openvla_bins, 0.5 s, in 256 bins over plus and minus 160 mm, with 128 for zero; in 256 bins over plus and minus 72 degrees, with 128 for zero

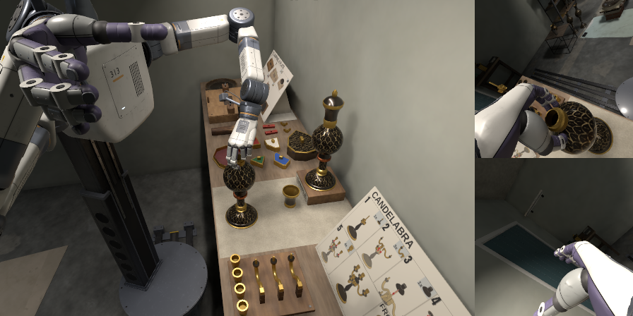R -100 -93 258, 96 12 -27, -29 60 -74, 96, tips 15 -12 123, 21 106 124, 4 106 125, -13 107 122, -28 104 102. L 5 4 976, 5 78 62, 42 -58 70, 48, tips 15 -15 124, 24 -78 125, 6 -78 125, -10 -40 65, -21 -39 59. Base. Camera 884, -5 -79 -62

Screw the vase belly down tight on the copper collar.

128 128 128 128 128 128 255 128 128 128 128 128 128 128 128 128 128 128 128 128 128 128 127 128 129 126 91 100 126 128 128 128 128 128 128 128 128 128 128 128 128 128 128 128 128 128 128
